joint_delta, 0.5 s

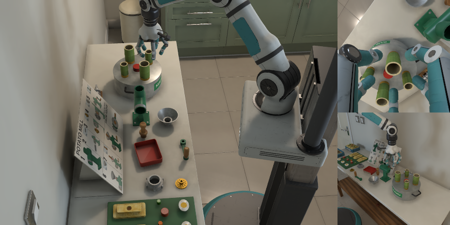R joints 33 41 82 0 57 -37, 584 -337 284, 0 0 -100, 100 8 0, 69, tips 0 -42 146, 40 -13 146, 25 34 147, -25 34 147, -40 -13 147. Torso joints 835. Base. Camera 251 1108 1380, 12 -70 -71, -98 -18 1

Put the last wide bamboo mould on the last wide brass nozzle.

done
